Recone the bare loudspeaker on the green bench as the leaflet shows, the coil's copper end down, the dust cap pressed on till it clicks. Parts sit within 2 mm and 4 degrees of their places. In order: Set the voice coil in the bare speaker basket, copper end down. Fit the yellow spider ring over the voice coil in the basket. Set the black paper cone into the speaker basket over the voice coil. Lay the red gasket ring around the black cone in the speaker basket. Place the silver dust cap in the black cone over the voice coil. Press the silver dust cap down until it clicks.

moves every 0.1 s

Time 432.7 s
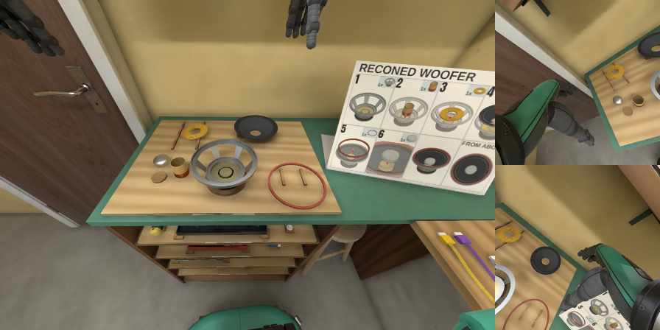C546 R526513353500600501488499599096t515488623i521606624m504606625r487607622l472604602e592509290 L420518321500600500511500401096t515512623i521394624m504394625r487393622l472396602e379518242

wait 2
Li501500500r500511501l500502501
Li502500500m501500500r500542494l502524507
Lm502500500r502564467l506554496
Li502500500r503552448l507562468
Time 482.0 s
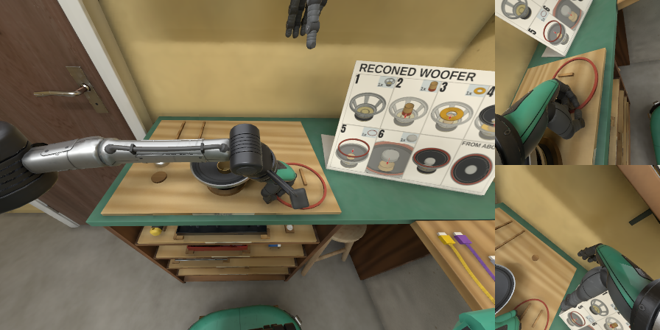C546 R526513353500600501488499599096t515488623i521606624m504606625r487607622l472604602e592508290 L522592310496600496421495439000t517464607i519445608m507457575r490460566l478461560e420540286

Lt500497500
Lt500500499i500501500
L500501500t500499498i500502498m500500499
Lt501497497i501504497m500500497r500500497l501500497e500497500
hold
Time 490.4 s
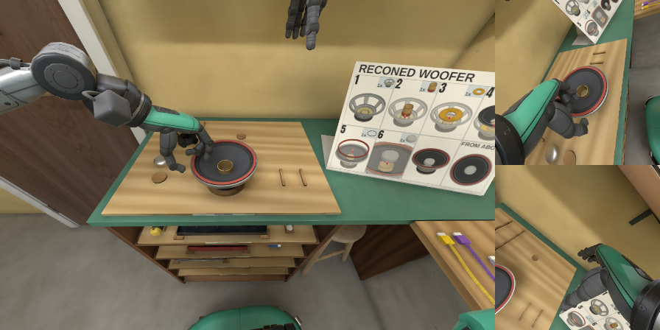C546 R526513353500600501488499599096t515488623i521606624m504606625r487607622l472604602e592509290 L473565315507599491424500435044t518488623i517413626m505446608r490459566l479461559e383533256

Lt498523500i505484499m501456518
Lt497511498i505493498m502473502
Lm501488499
hold
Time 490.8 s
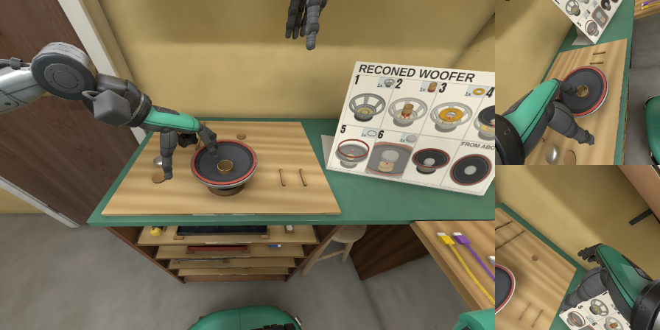C546 R526513353500600501488499599096t515488623i521606624m504606625r487607622l472604602e592509290 L473565315508599491424500435096t515511623i522399626m506400625r490459566l479461559e383533256

L498500501t500492501i501501500m500505500
L492500505501499500500t500486501i500508500m500513500
L485500510501497501500t500484501i500511500
L474499517502495502500t500487500m500512500
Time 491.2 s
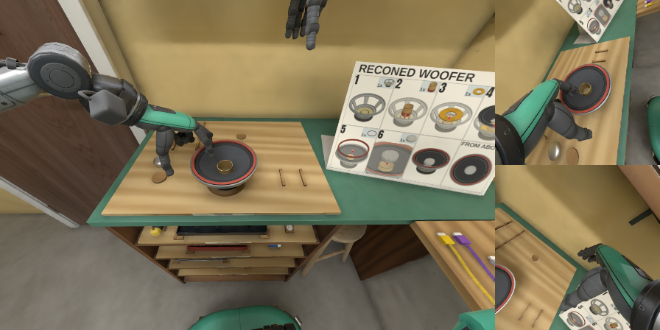C546 R526513353500600501488499599096t515488623i521606624m504606625r487607622l472604602e592509290 L471565317507599492425500434083t515502624i523403626m506404625r490459566l479461559e383534255

L465501523502494502500t500494500i501508499m500505500
L460508526502494503500t500495500i500504500m500505500
L460515527503494503500t500497500i500505500m500505500
L464520525503494503500i500501500m500501500
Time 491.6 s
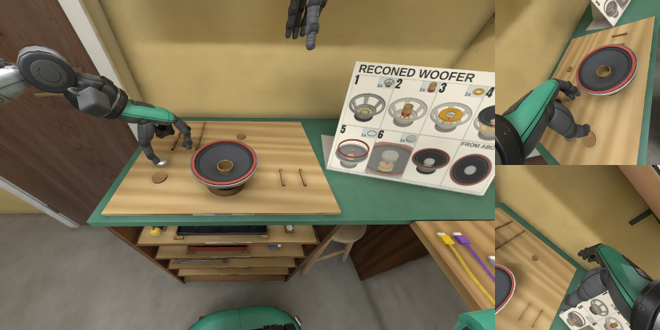C546 R526513353500600501488499599096t515488623i521606624m504606625r487607622l472604602e592509290 L456568327505600495431499428065t515492624i524412625m506412625r490459566l479461559e381535251

L466523523503494503500t500493500i500503500m500502500r500500499l500500499
L469524521502495502500t500499500i500503500m500501500r500500501l501500500e498503496
L471522519502495502500t500497500i500502500m500502500r500501500
L478517515502496502500t500503500i500502500r500500501l500500501
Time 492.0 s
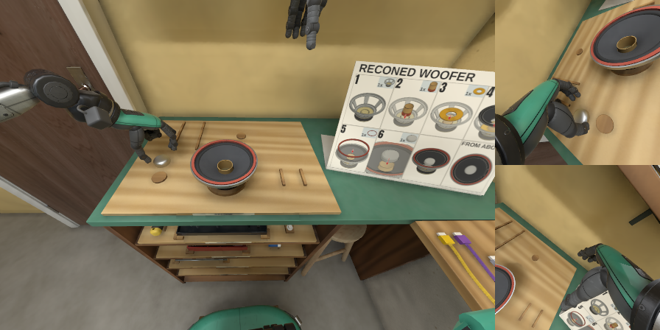C546 R526513353500600501488499599096t515488623i521606624m504606625r487607622l472604602e592509290 L441578337502600499437500422058t515488624i523415625m506415625r490460566l479461559e380537249

L485512510502497502500t500502500
L493505504
L497501501
hold
